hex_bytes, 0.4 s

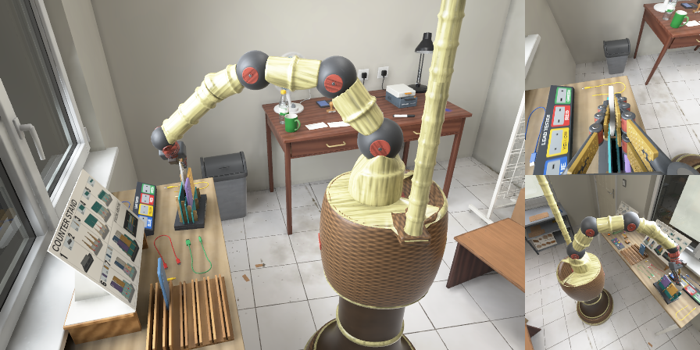R -373 724 1367, -2 71 70, 100 -2 6, 7. Base. Camera 871, -3 51 86, 100 6 0

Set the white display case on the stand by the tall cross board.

7CC809834800800800F63800800800
